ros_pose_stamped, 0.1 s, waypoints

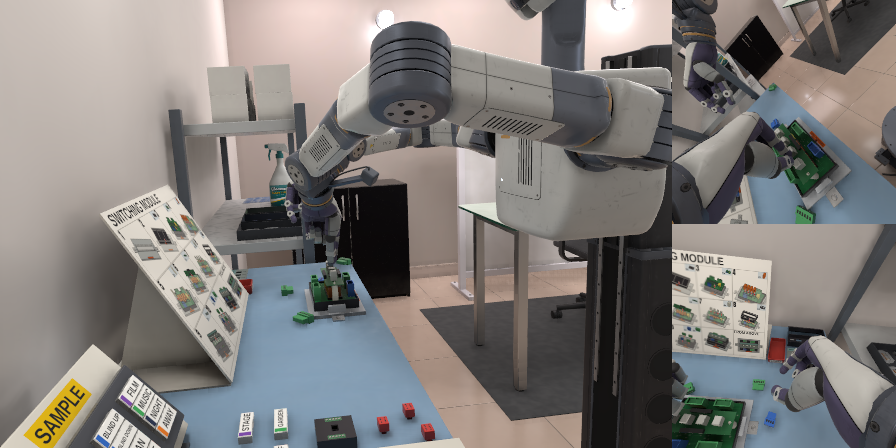R 515 -298 165, 13 49 -86, 97 -26 0, 10, tips 15 29 124, 15 65 126, 6 44 75, -10 40 66, -22 39 60. L 466 -115 107, 0 0 -100, 21 98 0, 0, tips 14 -39 125, 17 -49 125, 7 -44 68, -10 -41 60, -22 -40 55. Base. Camera 560 860 351, -11 -98 -18, -99 12 -6
right_pose: {position: {x: 0.5149, y: -0.2980, z: 0.1649}, orientation: {x: -0.765, y: -0.588, z: -0.209, w: 0.158}}
right_gripper: {position: 0.0104}
right_thumb: {thumb_x: 0.0154, thumb_y: 0.0291, thumb_z: 0.1241}
right_index: {index_x: 0.0148, index_y: 0.0653, index_z: 0.1259}
right_middle: {middle_x: 0.0063, middle_y: 0.0438, middle_z: 0.0745}
right_ring: {ring_x: -0.0101, ring_y: 0.0400, ring_z: 0.0660}
right_little: {little_x: -0.0216, little_y: 0.0394, little_z: 0.0596}
left_pose: {position: {x: 0.4662, y: -0.1146, z: 0.1072}, orientation: {x: 0.107, y: 0.994, z: -0.002, w: 0.001}}
left_gripper: {position: 0.0000}
left_thumb: {thumb_x: 0.0138, thumb_y: -0.0389, thumb_z: 0.1249}
left_index: {index_x: 0.0169, index_y: -0.0494, index_z: 0.1249}
left_middle: {middle_x: 0.0066, middle_y: -0.0438, middle_z: 0.0676}
left_ring: {ring_x: -0.0097, ring_y: -0.0415, ring_z: 0.0602}
left_little: {little_x: -0.0217, little_y: -0.0401, little_z: 0.0547}
base: {forward: 0.0000, left: 0.0000, turn_left: 0.000}

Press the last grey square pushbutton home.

right_pose: {position: {x: 0.5149, y: -0.2973, z: 0.1650}, orientation: {x: -0.765, y: -0.588, z: -0.209, w: 0.157}}
right_thumb: {thumb_x: 0.0156, thumb_y: 0.0294, thumb_z: 0.1241}
right_index: {index_x: 0.0146, index_y: 0.0646, index_z: 0.1259}
right_middle: {middle_x: 0.0059, middle_y: 0.0435, middle_z: 0.0738}
right_ring: {ring_x: -0.0101, ring_y: 0.0399, ring_z: 0.0658}
right_little: {little_x: -0.0209, little_y: 0.0396, little_z: 0.0590}
left_pose: {position: {x: 0.4668, y: -0.1069, z: 0.1002}, orientation: {x: 0.112, y: 0.994, z: 0.000, w: 0.005}}
left_thumb: {thumb_x: 0.0148, thumb_y: -0.0419, thumb_z: 0.1239}
left_index: {index_x: 0.0169, index_y: -0.0504, index_z: 0.1249}
left_middle: {middle_x: 0.0066, middle_y: -0.0439, middle_z: 0.0706}
left_ring: {ring_x: -0.0097, ring_y: -0.0407, ring_z: 0.0625}
left_little: {little_x: -0.0207, little_y: -0.0391, little_z: 0.0577}
base: {forward: -0.0004, left: 0.0000, turn_left: 0.000}
